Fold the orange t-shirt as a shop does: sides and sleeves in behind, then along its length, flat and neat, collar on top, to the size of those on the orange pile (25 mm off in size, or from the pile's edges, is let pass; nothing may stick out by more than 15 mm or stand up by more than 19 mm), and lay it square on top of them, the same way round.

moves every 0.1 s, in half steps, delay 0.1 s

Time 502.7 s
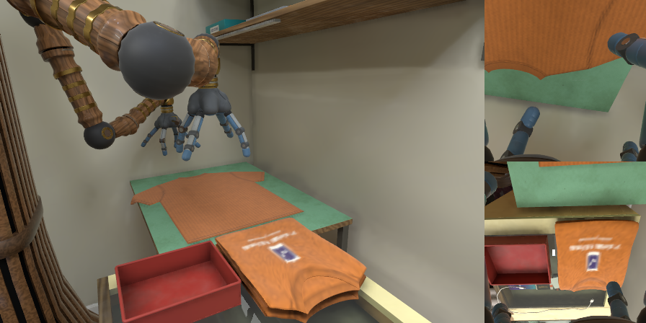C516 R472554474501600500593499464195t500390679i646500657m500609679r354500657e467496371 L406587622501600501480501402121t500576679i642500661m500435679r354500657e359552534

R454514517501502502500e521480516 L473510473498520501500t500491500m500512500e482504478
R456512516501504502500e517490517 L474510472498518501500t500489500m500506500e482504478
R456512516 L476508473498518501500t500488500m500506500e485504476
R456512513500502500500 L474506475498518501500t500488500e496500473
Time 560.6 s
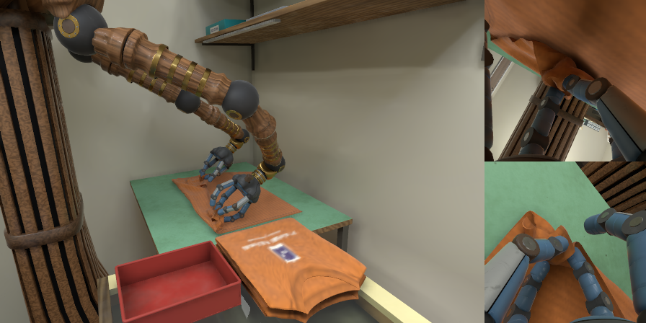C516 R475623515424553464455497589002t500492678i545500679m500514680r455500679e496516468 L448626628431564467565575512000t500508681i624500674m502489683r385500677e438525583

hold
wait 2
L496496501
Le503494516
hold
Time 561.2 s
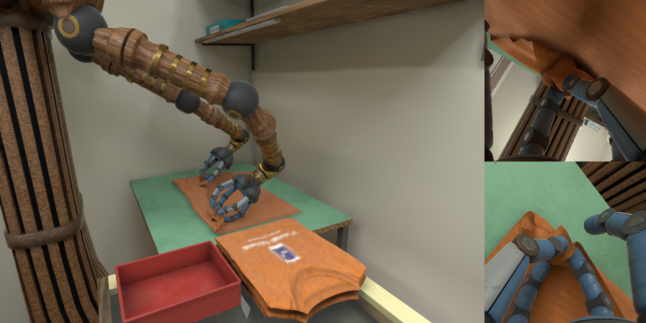C516 R475623515424553464455497589002t500492678i545500679m500514680r455500679e496516468 L448625628431564467565575512000t500508681i624500674m502489683r385500677e439525583

hold
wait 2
Rt500495500m500504500
hold
Rt500495500
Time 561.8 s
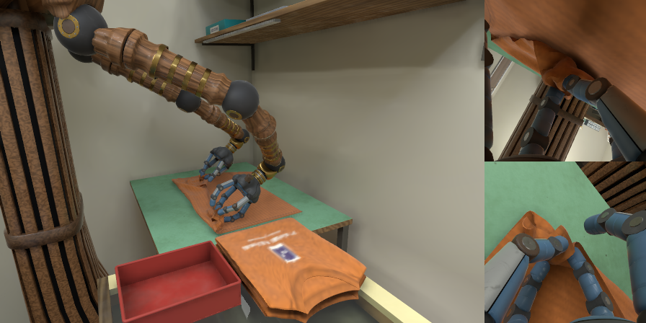C516 R475623515424553464455497589006t500490678i545500679m500516679r455500679e496516468 L448625628431564467565575512000t500508681i624500674m502489683r385500677e439524583

Rt500495500m500504500
Rt500495500m500504500
Rt500495499m500504500
Rt500495499m500504500 L497498500
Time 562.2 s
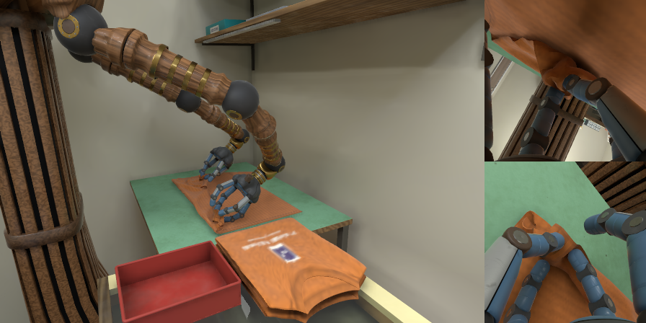C516 R475623515424553464455497589018t500483678i545500679m500521680r455500679e496516468 L448625628431564467565575512000t500508681i624500674m502489683r385500677e439524583

Rt500495499m500504500
Rt500495499m500504500
Rt500495499m500504500
Rt500493500m500504500
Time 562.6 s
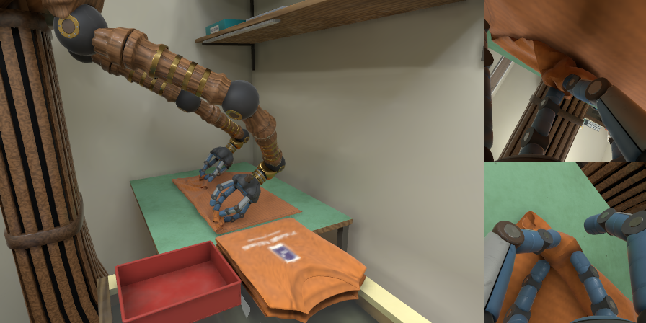C516 R475623515424553464455497589028t500477676i545500679m500525679r455500679e496516468 L448625628431564467565575512000t500508681i624500674m502489683r385500677e439524583

Rt500491502m500504500
Rt500490502m500504500
Rt500490502m500504500 Li503500498
Rt500490502m500504500 Lt500484490m498525484r495500498
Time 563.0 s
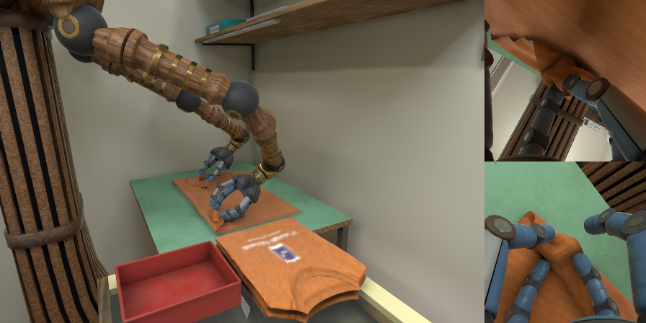C516 R475623515424553464455497589046t500464678i545500679m500530679r455500679e496516468 L448625628431564467565575512000t500508681i623500675m502489683r385500677e439524583

Rm500504500 Lt500498495i514500491m498509491r484500491
Rm500504499 Lt500511498i522500484m498491497r473500483
Rt500499500m500504500 Lt500516500i519500486m498489497r477500485
Rm500504500 Lt500515500i510500492m498487499r484500488
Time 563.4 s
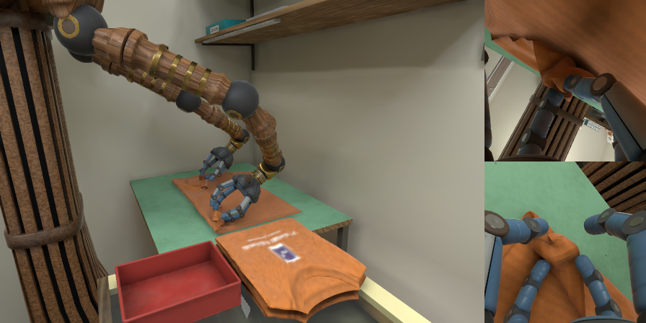C516 R475623515424553464455497589056t500458679i545500679m500534679r455500679e496516468 L448625628431564467565575512007t500514678i637500666m501487679r365500666e439524583

Rm500505500 Lt500506500i505500495m499493500
Rm500505500 Li504500496
Rm500505500 Lt500498500m500500501
hold
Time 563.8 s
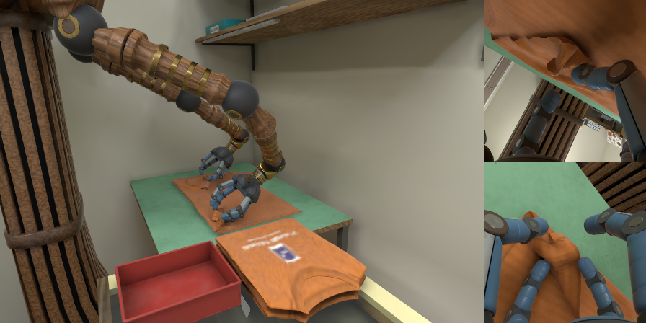C516 R475623515424553464455497589062t500458679i545500679m500540679r455500679e496516468 L448625628431564467565575512027t500523679i645500659m500477678r354500658e439524583

Lt500499500
hold
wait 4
R515496509502500496500 L512494505503500497500t500504500m500497500
R531494516505500488500 L529492513506498492500t500509500m500491500
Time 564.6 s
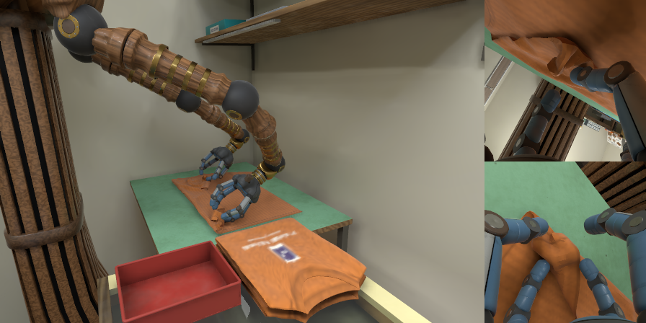C516 R476623515424554464455497589064t500458679i545500679m500542679r455500679e496516469 L448625628431565467565575512025t500522679i646500658m500477679r354500657e439524583

R531492516507500484500e511474504 L530490514508496488500t500514500m500486500
R518492509509500482500e514470491 L522488511510496487500t500517500m500483500
R507490505509500480500 L513486503510496484500t500514500m500485500
R498490501509500477500 L506486498512496483500
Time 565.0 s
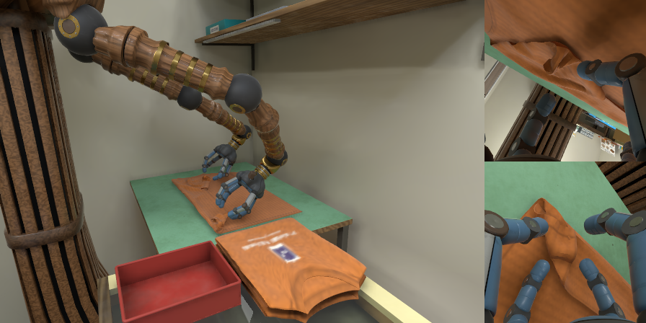C516 R482622518431564467455497589064t500458679i545500679m500542679r455500679e499509465 L455624631438572470571568518058t500540679i646500658m500462679r354500657e441520579

R497490497511500475500 L503486495512496480500
R497490497512502474500 L502486496512498480500
R497488500512502474500e511460460 L502486499512498480500e508476450
R497488500512500474500e509456464 L503484497512496477500
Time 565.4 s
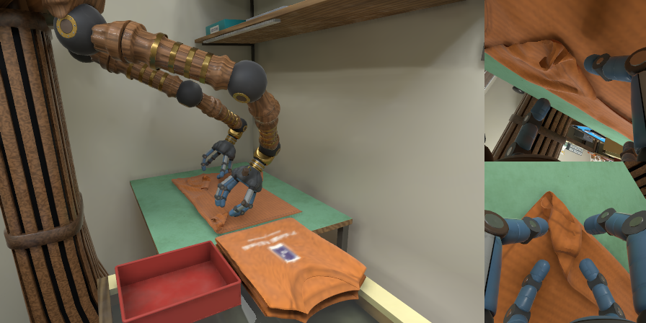C516 R482621518444579473455498589064t500458679i545500679m500542679r455500679e501500455 L457621630450583475579555526070t500545679i646500658m500455679r354500657e444515566

R496488501512500474500e507460468 L502486496512496477500
R494488499512500474500e505464468 L499486496513496479500
R496488498512500474500e503464469 L499486496513496479500
R496488498512500474500e503464472 L501484494513496479500
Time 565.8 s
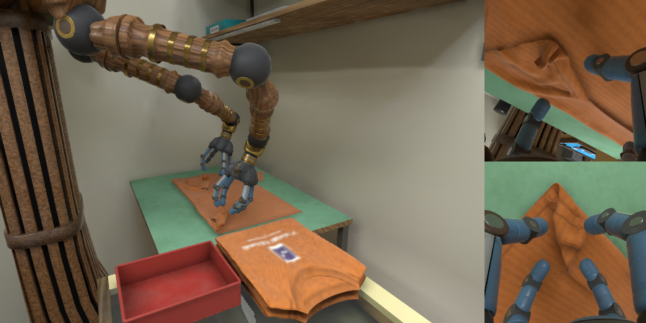C516 R483619518461590481454499589064t500458679i545500679m500542679r455500679e503491448 L458619629466592482586538533070t500545679i646500657m500455679r354500657e444510553

R495488497512500474500e501468473 L501486494513496479500
R496488498512500474500e501470476 L498488494512496480500
R496490498512500477500e500474482 L498488494512496480500
R494490499511500478500 L498490494510496481500
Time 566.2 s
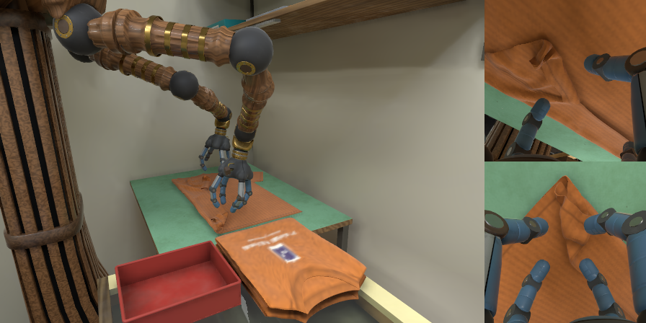C516 R483617518479597490454500589064t500458679i545500679m500542679r455500679e503484442 L459616628482598490590521539070t500545679i646500658m500455679r354500657e442507542

R496490498511500478500 L499490496510498481500
R494492499509500480500 L499490496509498482500
R496492498509500482500 L498492494509498485500
R496492498507500484500 L498494494507498486500
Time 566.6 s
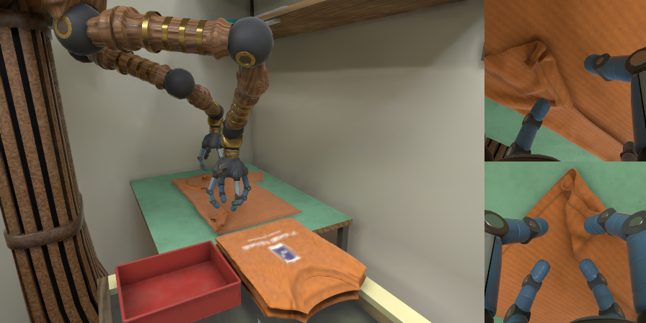C516 R483616517494600497454500589064t500458679i545500679m500542679r455500679e502481438 L460614627495600498591505542070t500545679i646500657m500455679r354500657e440506534

L497496497504498492500
hold
R497498503
hold
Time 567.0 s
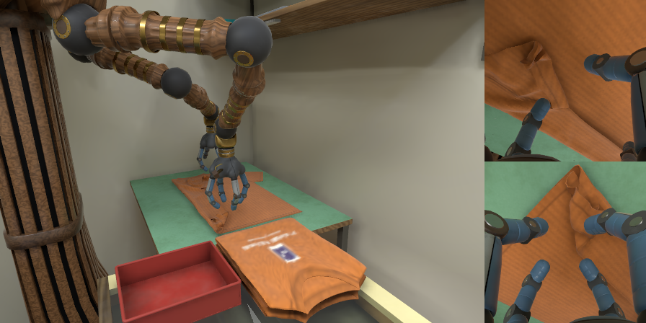C516 R483615517500600500454500589064t500458679i545500679m500542679r455500679e502482437 L460614627500600500590500543070t500545679i646500657m500455679r354500657e439506532

R497498500502500499500
R497498500
R496498501500502500500t500506500i584500491m500494500r416500491 L494498499500504500500t500505500m500494500
R494498502500504500500t500512500i601500478m500489500r399500479 L492500499500510500500t500511500m500489500
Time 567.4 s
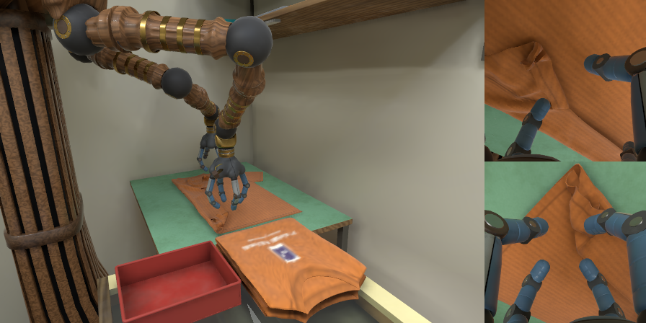C516 R483615517500600500454500589064t500458679i547500680m500542679r452500680e502482436 L460614627500600500591500542070t500545679i646500657m500455679r354500657e439506532

R491500502500506500500t500513500m500488500 L492502499500516500500t500512500m500488500
R490500500500508500500t500513500i535500479m500487500 L489502499500520500500
R488500502500510500500t500512500m500487500 L487502497500522500500t500503500
R488498502500510500500t500503499i502500499m500495498r498500498 L486502496500524500500
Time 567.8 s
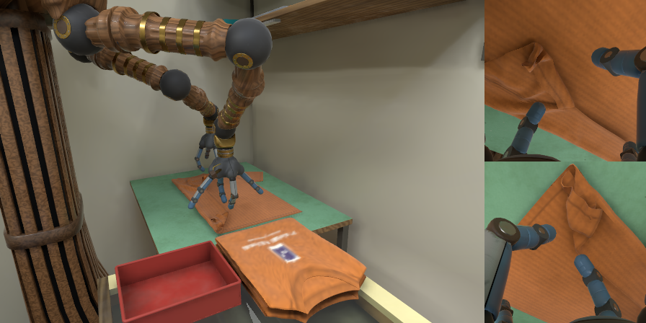C516 R482615517500600500459500591034t500474679i645500658m500528680r355500659e501483435 L458614626500600500595500530095t500558679i646500657m500443679r354500657e437508530

R487500500499510498500t500508496i496500503m500488494r502500502 L486502496500526500500
R487500500499510498500t500501499i499500500m500499499r499500499 L486502496500528500500
R486500501500512500500t500506498i499500500m500492498r501500501e500506503 L485504497500530500500
R487500503500512500500t500509496i499500500m500488494r504500503e500506503 L483504496499530498500
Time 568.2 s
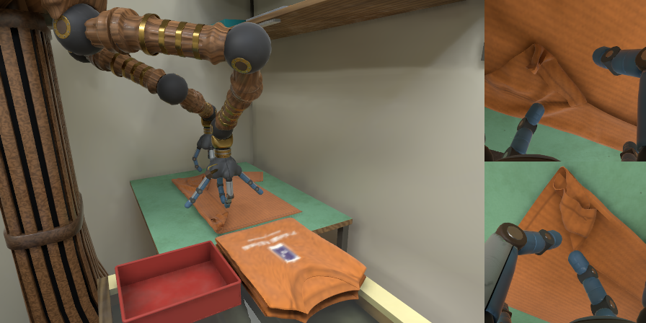C516 R479615517500600500468500595018t500481677i640500663m500519677r355500658e501485435 L456615625500600501600500507096t500558679i646500657m500442679r354500657e435512528

R484500503500512500500t500513493i497500503m500482490r508500507 L483502496499532498500
R484500503500512500500t500496503i508500493m500506504r498500498 L483502496500534500500
R484500500500514500500t500494504i509500492m500507505r496500497 L483504496500534500500
R484500500500514500500t500495503i505500496m500506504r499500499 L482504494500534500500
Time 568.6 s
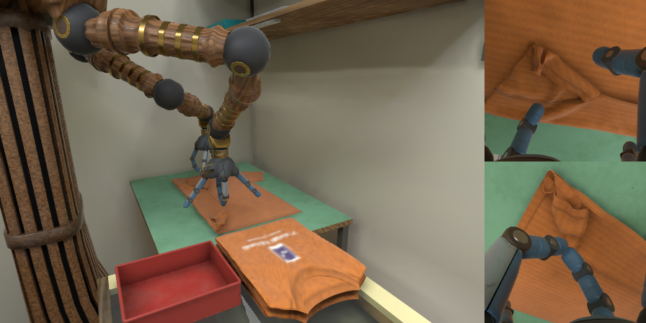C516 R477616518500600500476500597006t500486676i640500662m500512674r358500661e500488434 L453615624500600500599500485096t500558679i646500657m500442679r354500657e431517526

R486500501500514500500t500496502i504500497m500505503r496500497 L481504495500534500500
R484500503500514500500 L482502497500536500500
R484500503500514500500 L482504497499536498500
R484500503500514500500 L482504494499536498500
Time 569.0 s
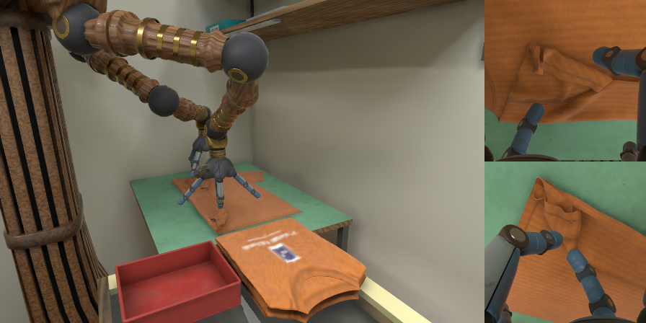C516 R474616518500600500487500599018t500481678i645500659m500518678r355500658e499492433 L450616623500600501591500458096t500558679i646500657m500442679r354500657e426523524

R484500503499514498500i502500498 L481504495498536501500
R483500501499514498500 L482504494500536500500
R484500503500514500500 L482504494500536500500
R486500501500514500500 L482504494500534500500
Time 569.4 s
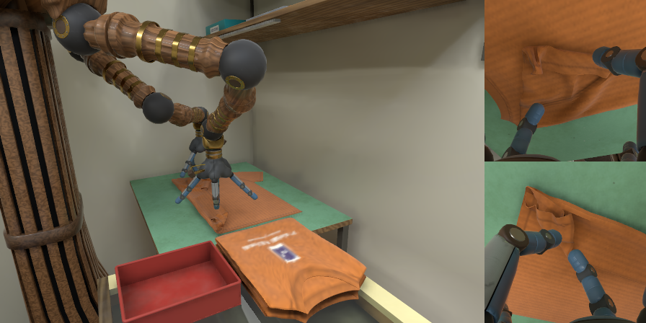C516 R471616518500600500499500600019t500480679i644500660m500519679r355500658e498495432 L446618621500600500574500432096t500558679i646500657m500442679r354500657e421529522

R486500501500514500500i503500497 L482502497500534500500
R483502501500512500500 L482504497497534500500
R484500503500512500500 L483504496497534500500
R486500501500512500500 L483504496500532500500
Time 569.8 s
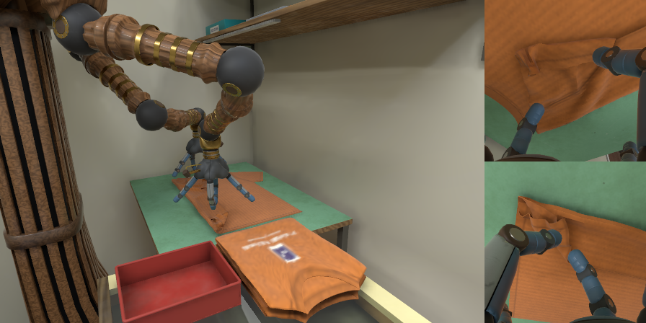C516 R468617518500600500507500600019t500480679i644500660m500519679r355500658e496499431 L443618620500600500556500417096t500558679i646500657m500442679r354500657e416534521

R486500501500512500500 L483502496500530500500
R484500500500512500500 L483502496500528500500
R486500501500512500500e498508501 L486502496500528500500
R488500502499510498500e500508503 L486504496500526500500
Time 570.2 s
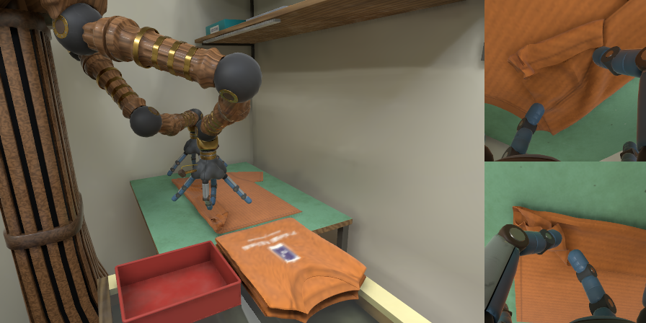C516 R466617518500600500517500599019t500480679i644500660m500519679r355500658e495502430 L440619619500600500535500406096t500558679i646500657m500442679r354500657e410539519

R490500503499510498500e497510500 L487504497499524498500
R490500503500510500500 L487502497497522500500
R490500500500508500500 L487500497498520501500
R490500500500506500500 L489502499500520500500
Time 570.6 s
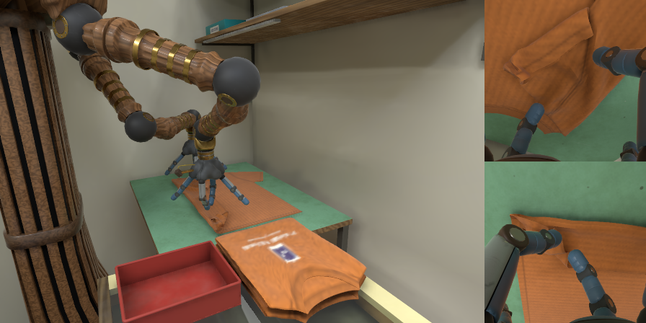C516 R464617519500600500524500597019t500480679i644500660m500519679r355500658e494504429 L438620618500600500518500402096t500558679i646500657m500442679r354500657e406543519

R492500499500504500500 L492502499500514500500
hold
hold
R498498501
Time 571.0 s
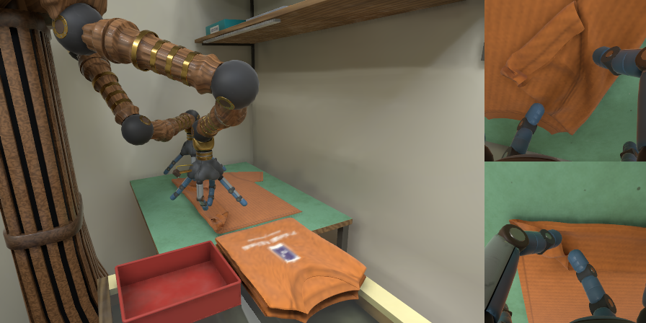C516 R463617519500600500527500596019t500480679i644500660m500519679r355500658e494505429 L437620618500600500509500400096t500558679i646500657m500442679r354500657e404545519

hold
hold
R497508503 L497506500
R498520504 L498516501
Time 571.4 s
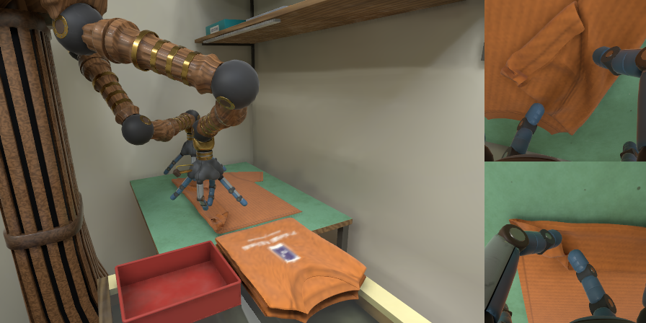C516 R463618519500600500527500596019t500480679i644500660m500519679r355500658e494505429 L437620618500600500510500400096t500558679i646500657m500442679r354500657e404545520

R501528507 L498524501
R501530507 L497526503
R501530507 L497526503
R501530507 L498526501
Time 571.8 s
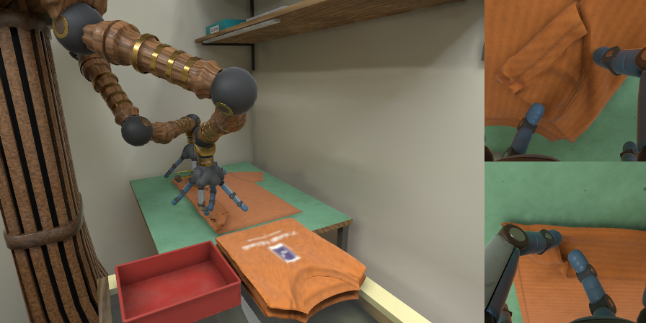C516 R464625520500600500527500596019t500480679i644500660m500519679r355500658e493510431 L437626618500600500510500400096t500558679i646500657m500442679r354500657e403546521

R499528506 L498524501
R498522504 L498518501
R500512503 L498510501
hold
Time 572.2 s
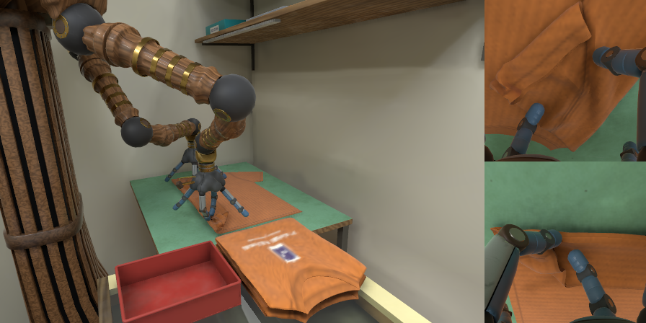C516 R464630521500600500527500596019t500480679i644500660m500519679r355500658e492513433 L437630618500600500510500400096t500558679i646500657m500442679r354500657e402547521

hold
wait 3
R497498503
hold
hold
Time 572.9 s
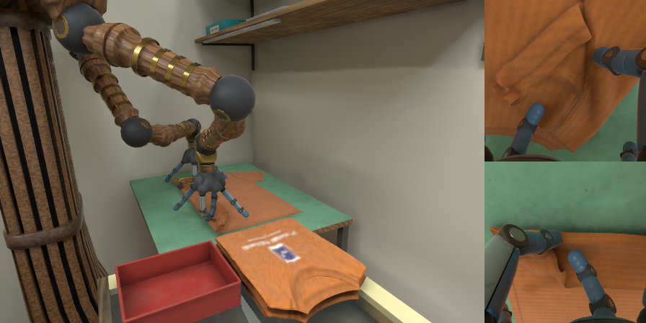C516 R464630521500600500527500596019t500480679i644500660m500519679r355500658e492513433 L437630618500600500510500400096t500558679i646500657m500442679r354500657e402547521

hold
R506500498 L505498503
R516502494 L514500504
R522502492e505486496 L521500503
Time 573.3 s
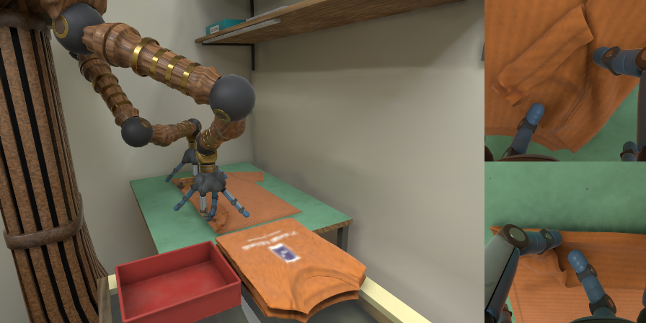C516 R466630520500600500527500596019t500480679i644500660m500519679r355500658e492512432 L439630619500600500510500400096t500558679i646500657m500442679r354500657e403547522

R525500492e505486496 L524500504
R526500491e505486493 L526500507
R526500491 L526500507
R528500490 L528498506
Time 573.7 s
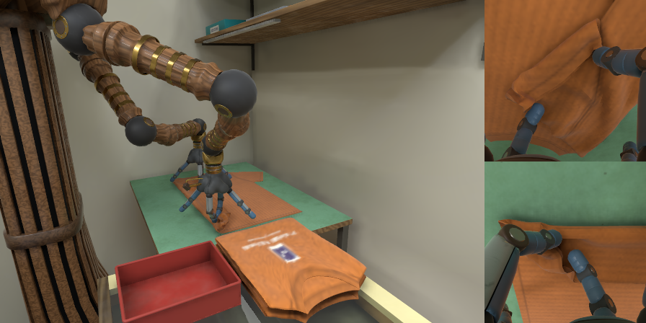C516 R472631519500600500527500596019t500480679i644500660m500519679r355500658e493509431 L445631620499600500510500400096t500558679i646500657m500442679r354500657e406547524

R531500490 L531498506
R532500489 L531500506
R532498489 L532500507
R532498489 L532500507
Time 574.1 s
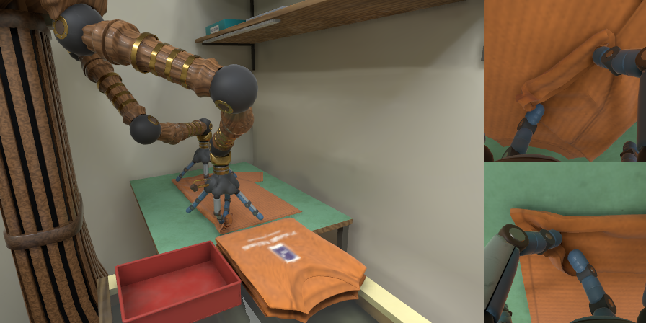C516 R479631516500600500527500596019t500480679i644500660m500519679r355500658e493506428 L452631621499600500510500400096t500558679i646500657m500442679r354500657e410545527

R532500489 L532498507
R532498489 L531500506
R532498489 L531498506
R530498489 L528500506e520488515
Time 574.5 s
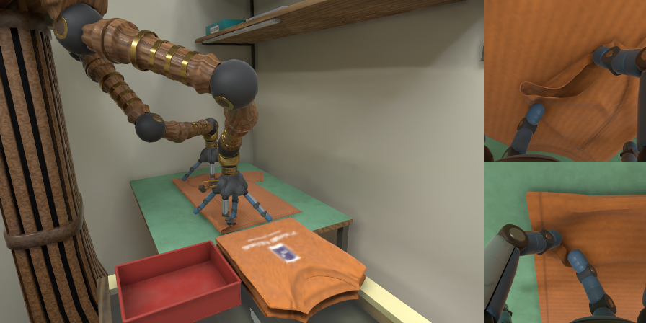C516 R487631513500600500527500596019t500480679i644500660m500519679r355500658e493504426 L460631622499600500510500400096t500558679i646500657m500442679r354500657e413544531

R528498490 L528498506
R526498491 L525498505
R524498491e504490502 L524498504
R521498493e504490502 L521498506
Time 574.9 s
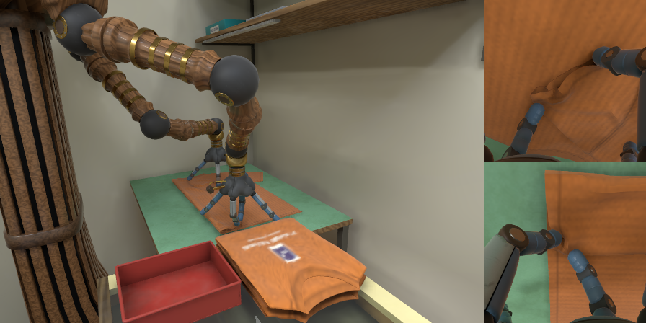C516 R493631511500600500527500596019t500480679i644500660m500519679r355500658e494502425 L466631623499600500510500400096t500558679i646500657m500442679r354500657e417542533

R518498493e502494499 L517500504
R510498497e500500500 L508500504
Re501500502
hold
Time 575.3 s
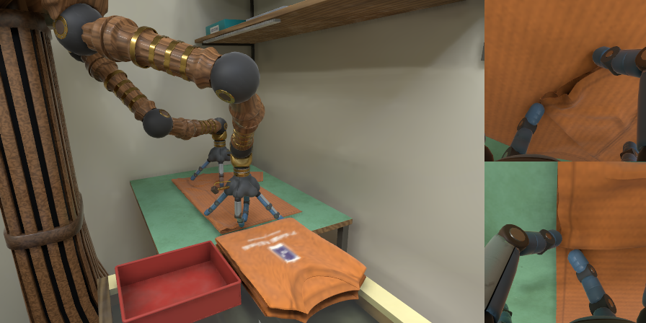C516 R496631510500600500527500596019t500480679i644500660m500519679r355500658e494501425 L469631624499600500510500400096t500558679i646500657m500442679r354500657e418542535

L497498500
R498496501500502500500t500497500m500503500 L498496501t500497500m500503500
R507488505500504500500t500492500m500509500 L505486506500506500500t500492500m500509500
R515478509500506500500m500508500 L515474511500510500500t500488500m500512500
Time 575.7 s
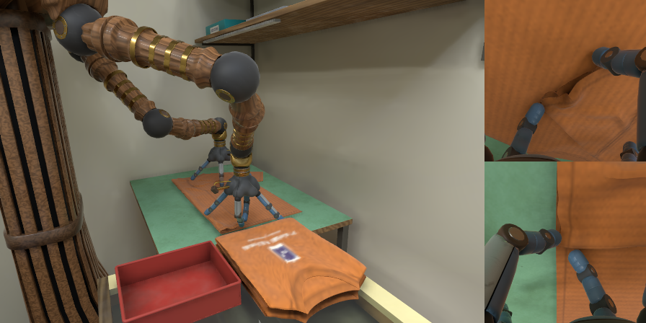C516 R497630511500600500528500596025t500477679i644500660m500522678r355500658e494500425 L469630624500600500508500400089t500554679i646500657m500445679r354500657e418541535

R519470510500508500500 L520468515500512500500t500488500m500512500
R523468512499510498500 L522466518499514498500t500488500m500513500
R526468515499512498500 L523466522499516498500t500488500m500513500
R530470517500514500500 L528466524502518499500t500488500m500513500
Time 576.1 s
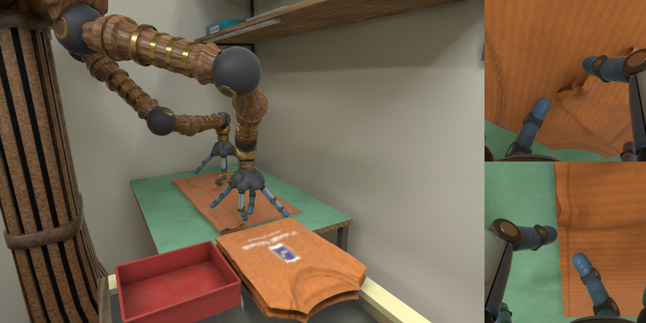C516 R503623514500600500536500593035t500472679i644500660m500528679r355500658e495498426 L475622629500600500496500400054t500536679i646500657m500463679r354500657e422540539

R532470517500518500500e509486514 L529468526502522499500t500497500m500503499
R536472519500520500500 L532468526500524500500t500495498i498500502m500509497r502500502
R536472522500520500500 L534468529500526500500t500497500i501500500m500503500r500500501
R537472524500522500500 L535470530499528498500t500496501m500504501
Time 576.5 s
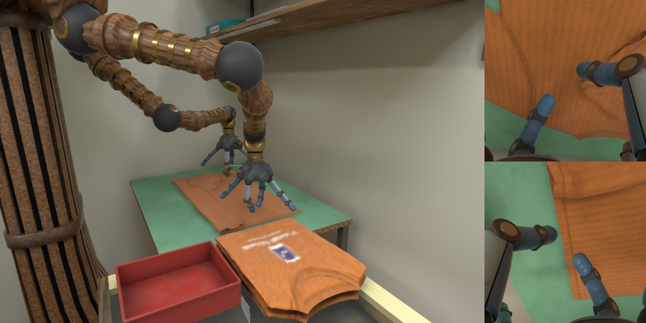C516 R511618517500600500548500588035t500472679i644500660m500528679r355500658e497495428 L482616634499600500479500402041t500531678i646500658m500470678r354500658e426537546

R539470522500522500500 L535470533499528498500t500497501m500502501e530480546
R540470524502522499500 L536470538502528499500t500495498i498500501m500508497r501500501e530476546
R540472527500522497500 L538470536502528499500t500499500i501500499m500502500r499500499
R541474528499524498500 L538472536499530498500i503500497
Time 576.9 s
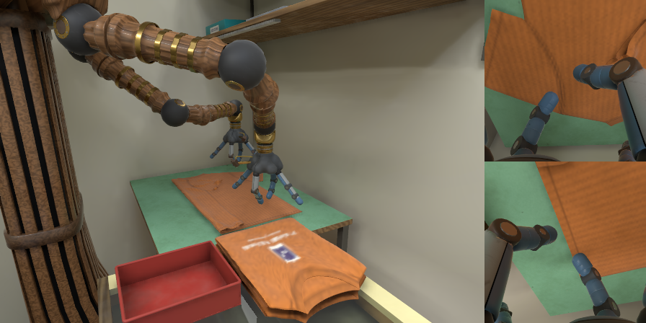C516 R520612523500600500563500578035t500472679i644500660m500528679r355500658e498494432 L491610641499600500458500409032t500526678i642500661m500475677r355500659e432533555

R543476530500524500500e511500535 L537474539499528498500i503500497
R541478528500522500500e511496535 L537476539500528497500i504500496
R541480528499520498500e511498538 L539478538500528497500r498500498
R543480527500520497500e509502536 L536480538502526499500i503500497
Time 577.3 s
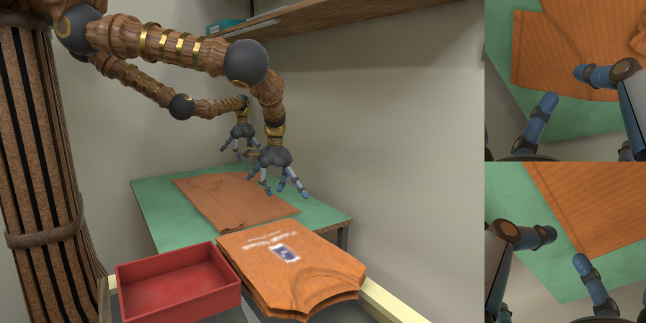C516 R530607529499600499575501566035t500472679i644500660m500528679r355500658e500493439 L500605650500600500439499420035t500528679i642500661m500473679r356500659e437528567

R541482528502520499500e508504538 L535484539502524499500i503500497
R537486526500520500500 L535486539500524497500
R534488526500518500500 L532488536499522498500i503500497
R533490525500516497500 L529490536499522498500
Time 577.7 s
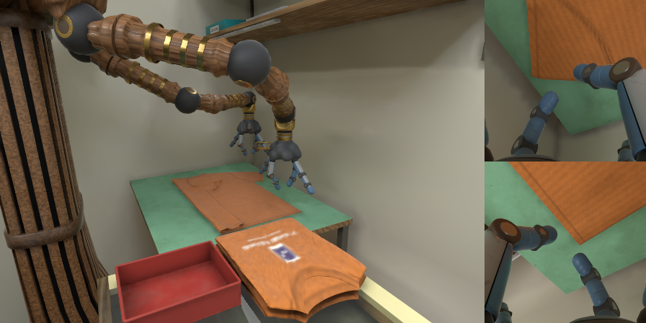C516 R540604535499600500585501553036t500472679i644500660m500528679r355500658e502494445 L509602659499600499425499434035t500528679i641500662m500473679r356500659e440523579

R533492525500516497500 L527492532500520497500i503500497
R527494520499514498500 L523494528502516499500i503500497
R513494513 L513496515i503500497
R503496503502502499500 L501496504500502497500i506500494
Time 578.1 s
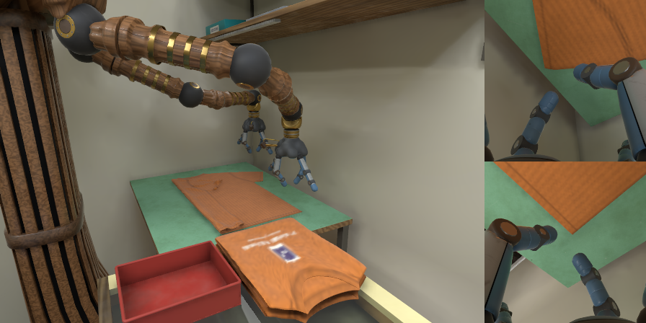C516 R545604539499600499589501546036t500472679i644500660m500528679r355500658e502494451 L514601664499600500419499442035t500528679i639500664m500473679r356500659e441519589

hold
hold
hold
hold
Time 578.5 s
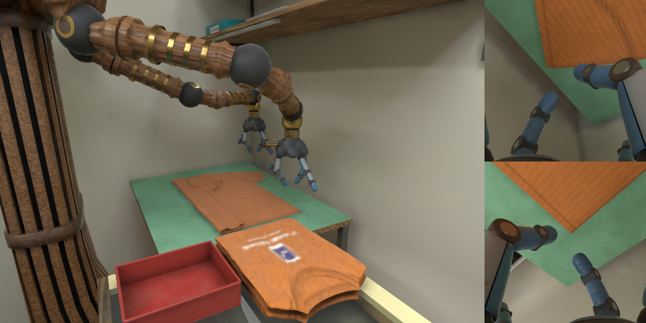C516 R545604538500600500589500546036t500472679i644500660m500528679r355500658e502495450 L514601663500600500419500442035t500528679i640500663m500473679r356500659e441519588

L497502503
hold
hold
R497496500
hold
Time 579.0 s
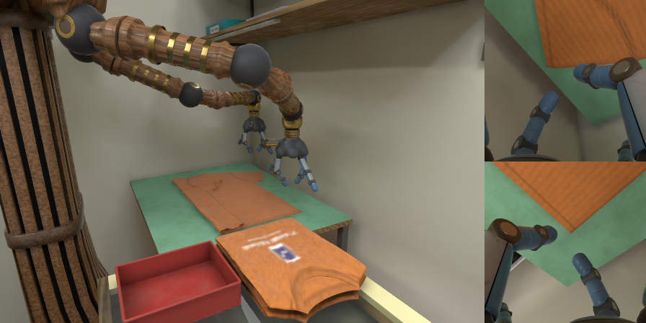C516 R545604539500600500589500546036t500472679i644500660m500528679r355500658e502495450 L514601663500600500419500442035t500528679i640500663m500473679r356500659e441519588

hold
R497502503e503502513 L496504501e503496516
R497516503e503514513 L496516501e503510516
R498532501e502536512 L497532500e501526514
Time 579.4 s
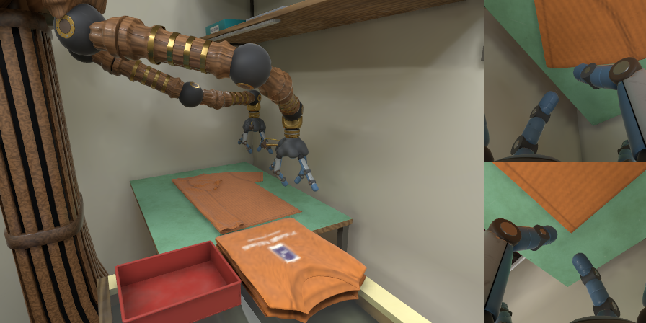C516 R545604539500600500589500546036t500472679i644500660m500528679r355500658e502495451 L514602663500600500419500442035t500528679i640500663m500473679r356500659e441520588

R497544500e499550511 L497546500e498538517
R496548501e499552511 L497548500e498538520
R496540501e499546511 L496540501e500534516
R496534501e500542510 L496534501e501532514
